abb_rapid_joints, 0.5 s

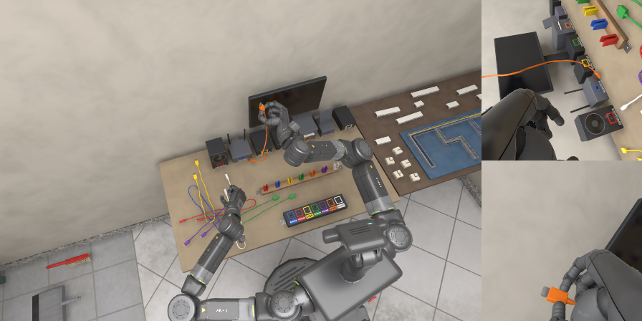R joints 102 17 -61 95 16 -94 151, 617 -40 542, 87 49 -8, 48 -87 -7, 5, tips 18 32 107, 19 59 109, 6 45 63, -10 43 55, -22 42 50. L joints 79 63 -72 128 44 -46 -20, 516 175 229, 83 16 -53, -19 98 0, 29, tips 15 -17 124, 15 -77 125, 6 -44 75, -10 -40 66, -21 -39 60. Torso joints 266. Base. Camera 16 347 1461, 43 -21 -88, -49 -87 -4
T_ROB_R: MoveAbsJ [101.6,16.7,-61.3,94.6,16.4,-93.9,150.7], vmax, fine, tool0;
T_ROB_R: g_MoveTo 5.1;
T_ROB_R: Set_thumb [18.3,32.1,106.8];
T_ROB_R: Set_index [18.7,59.5,108.9];
T_ROB_R: Set_middle [6.4,44.8,62.9];
T_ROB_R: Set_ring [-9.9,42.9,55.4];
T_ROB_R: Set_little [-21.9,41.8,50.5];
T_ROB_L: MoveAbsJ [78.8,63.0,-72.3,128.0,43.9,-46.0,-20.5], vmax, fine, tool0;
T_ROB_L: g_MoveTo 28.8;
T_ROB_L: Set_thumb [14.9,-16.6,123.9];
T_ROB_L: Set_index [15.4,-77.2,124.8];
T_ROB_L: Set_middle [6.2,-43.7,74.6];
T_ROB_L: Set_ring [-9.6,-40.3,66.5];
T_ROB_L: Set_little [-21.2,-39.4,59.5];
Set_torso [265.8];
Set_base [0.0,0.0,0.0];

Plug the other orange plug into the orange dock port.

T_ROB_R: MoveAbsJ [100.7,17.7,-60.6,91.6,17.3,-86.2,148.8], vmax, fine, tool0;
T_ROB_R: g_MoveTo 0.0;
T_ROB_R: Set_thumb [18.5,39.2,103.5];
T_ROB_R: Set_index [20.0,50.7,104.4];
T_ROB_R: Set_middle [6.4,44.6,63.0];
T_ROB_R: Set_ring [-10.0,43.2,55.1];
T_ROB_R: Set_little [-21.4,41.5,51.1];
T_ROB_L: MoveAbsJ [78.7,57.5,-71.8,127.6,39.1,-52.1,-15.5], vmax, fine, tool0;
T_ROB_L: g_MoveTo 29.0;
T_ROB_L: Set_thumb [15.0,-16.3,123.9];
T_ROB_L: Set_index [15.4,-77.4,124.9];
T_ROB_L: Set_middle [6.2,-43.7,74.7];
T_ROB_L: Set_ring [-9.6,-40.4,66.6];
T_ROB_L: Set_little [-20.9,-39.6,59.2];
Set_base [0.0,0.3,0.0];
